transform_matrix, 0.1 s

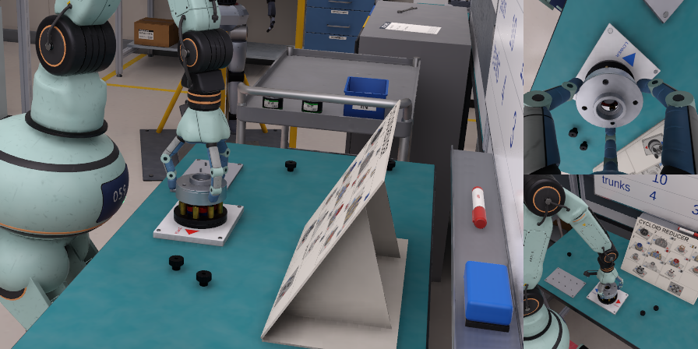R 276 -150 80, 0 0 -100, 99 13 0, 87, tips 0 -53 146, 43 25 146, -46 26 146. Base. Camera 662 -1606 656, -17 92 -34, 98 20 5
matrix: -0.133 0.991 0.000 0.276 0.991 0.133 0.003 -0.150 0.003 0.000 -1.000 0.080; gripper: 0.087; thumb: 0.000 -0.053 0.146; index: 0.043 0.025 0.146; middle: -0.046 0.026 0.146
base: 0.000 0.000 0.000

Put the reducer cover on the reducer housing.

matrix: -0.134 0.991 0.000 0.276 0.991 0.134 0.003 -0.150 0.003 0.001 -1.000 0.075; gripper: 0.072; thumb: 0.000 -0.031 0.144; index: 0.014 0.010 0.139; middle: -0.016 0.011 0.139
